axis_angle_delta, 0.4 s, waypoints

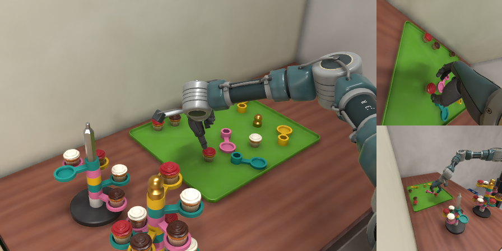R 496 -595 88, -26 -14 -96, 49 -87 0, 48, tips 15 15 124, 24 78 126, 6 78 125, -10 40 66, -21 39 60. Base. Camera 228 339 778, 26 -79 -56, -94 -34 4

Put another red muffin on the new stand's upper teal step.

position: -2.0 -1.5 -2.0; rotation: -0.34 0.56 -0.76 4.5; gripper: 4.7; thumb: 0.0 0.0 0.0; index: 0.0 0.0 0.0; middle: 0.0 0.0 0.0; ring: 0.0 0.0 0.0; little: 0.0 0.0 0.0
